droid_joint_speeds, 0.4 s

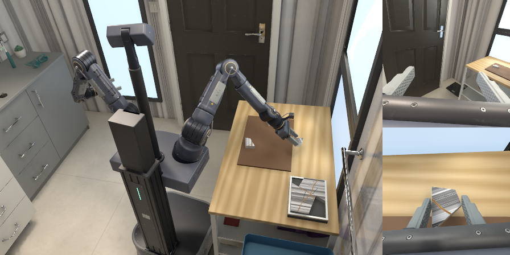R joints 0 51 -67 106 -31 -8 -105, 369 -630 856, 16 -67 -73, -97 -24 0, 53. L joints 98 9 15 117 62 99 34, 275 414 1074, 83 -56 -7, -56 -83 3, 110. Torso joints 499. Base. Camera -982 -775 2060, 67 38 -64, 42 -90 -10

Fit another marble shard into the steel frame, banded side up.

[0.90, -0.38, 0.11, 0.12, -0.86, -1.09, -0.49, 0.61, 0.00, -0.01, 0.00, 0.00, 0.00, 0.00, 0.01, 0.00, -0.003, 0.000, 0.000, 0.000]
